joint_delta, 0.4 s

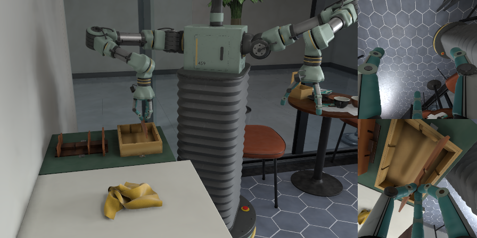R joints 101 54 -121 139 -130 84 121, 343 -240 126, 6 0 -100, -51 86 -3, 0, tips 0 -10 146, 5 6 144, -5 6 144. L joints -11 117 4 121 -95 83 -82, 346 428 262, 0 0 -100, 0 -100 0, 142, tips 0 82 147, 71 -41 147, -71 -41 147. Torso joints 404. Base. Camera 1609 361 641, -89 -30 -35, -33 95 0

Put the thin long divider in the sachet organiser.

R473490494483487491503515t500521487i479486483m521486483 B500500500
